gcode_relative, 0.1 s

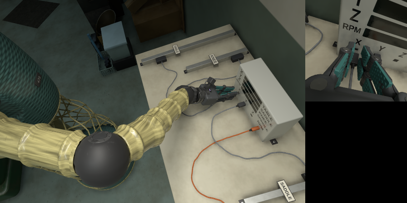R 971 -91 73, 90 10 -43, 12 -99 1, 17. Camera 733 -536 891, -12 50 -86, 97 -11 -20

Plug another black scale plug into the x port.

G91 G1 X4.1 Y0.5 Z-0.3 A-0.1 B-0.4 C0.0 S0.0
